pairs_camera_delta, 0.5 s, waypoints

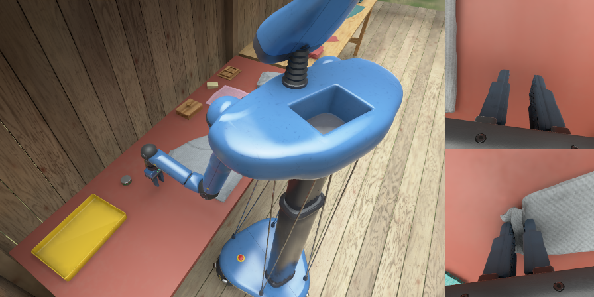R 142 -108 1800, 4 69 73, -96 23 -17, 14. L -325 168 1455, 4 69 73, -54 63 -56, 27. Base. Camera 2055, -3 -69 -73

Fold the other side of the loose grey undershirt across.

R: position x=-5 y=+4 z=+1 rotation rx=-0.5 ry=-0.1 rz=+0.0 grip=-9 | L: position x=+0 y=+0 z=+0 | base forward=+0 left=+0 turn_left=+0.0
